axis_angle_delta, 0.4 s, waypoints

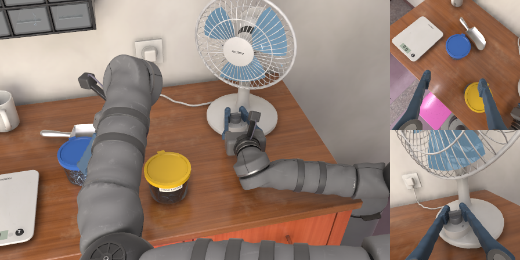R 674 -158 57, 77 -63 -10, -63 -78 0, 24. L 683 245 178, 43 1 -90, 1 -100 0, 124. Camera 82 585 801, 54 -53 -65, -71 -71 -1

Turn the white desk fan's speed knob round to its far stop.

right position: -0.1 0.2 0.0; rotation: 0.08 0.01 -1.00 5.8; gripper: 1.8
left position: 0.0 0.0 0.0; gripper: 12.4
